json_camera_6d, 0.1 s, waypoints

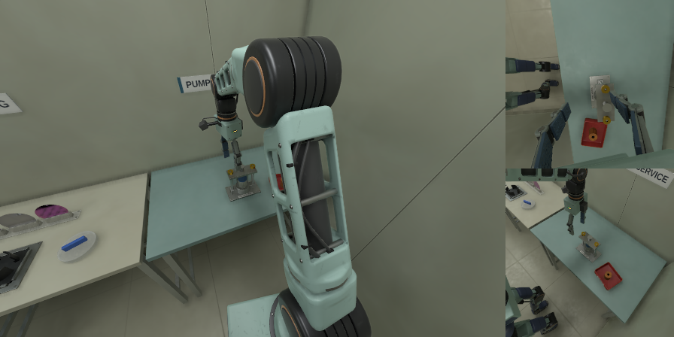R -86 -35 685, 0 75 66, -54 -56 63, 89. Base. Camera 690, 0 -75 -66
{"arm": {"position": [-0.086, -0.035, 0.685], "rotation": [-0.841, 0.359, -0.405, -0.542, -0.556, 0.630], "gripper": 0.089}, "base": [0.000, 0.000, 0.000]}

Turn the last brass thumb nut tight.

{"done": true}
